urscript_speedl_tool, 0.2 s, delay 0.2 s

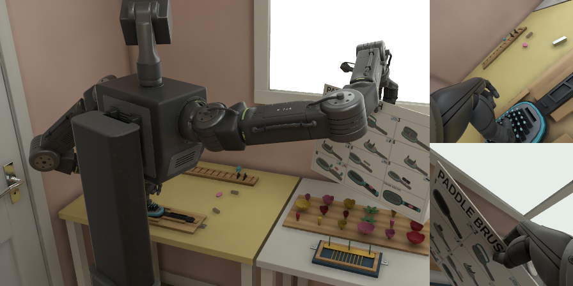R 456 475 1305, 1 100 0, 68 0 73, 0, tips 12 30 105, 16 42 105, 4 41 103, -11 38 102, -23 41 92. L -262 902 1553, 0 100 0, -40 0 -92, 29, tips 13 -11 91, 13 -68 91, 5 -36 62, -8 -34 56, -18 -33 50. Base. Camera 1758, -1 40 92, 100 4 0

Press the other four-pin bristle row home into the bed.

speedl(in_tool([-0.002, 0.000, 0.000, 0.00, 0.00, 0.00]), a=5) # right
rq_move(255) # right
set_thumb([0.000, 0.000, 0.000]) # right
set_index([0.000, 0.000, 0.000]) # right
set_middle([0.000, 0.000, 0.000]) # right
set_ring([0.000, 0.000, 0.000]) # right
set_little([0.000, 0.000, 0.000]) # right
speedl(in_tool([0.004, -0.002, 0.027, 0.00, 0.00, 0.00]), a=5) # left
rq_move(165) # left
set_thumb([0.000, 0.000, 0.000]) # left
set_index([0.000, 0.000, 0.000]) # left
set_middle([0.000, 0.000, 0.000]) # left
set_ring([0.000, 0.000, 0.000]) # left
set_little([0.000, 0.000, 0.000]) # left
set_base([0.000, 0.000, 0.00])
